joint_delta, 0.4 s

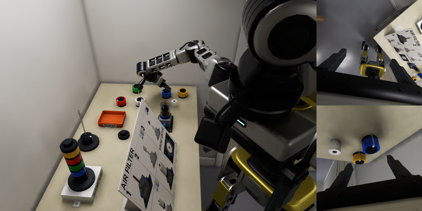R joints 106 114 -130 70 -118 91 -46, -5 -713 896, -63 -11 -77, 18 -98 0, 86. L joints 159 18 -129 72 -28 105 -140, 382 132 1372, 0 0 -100, 0 -100 0, 110. Torso joints 469. Base. Camera 575 255 1655, -38 -68 -62, -86 51 -3

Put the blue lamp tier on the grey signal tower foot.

R565475361419533415492500 L501502500504500498501500 T501 B500500500
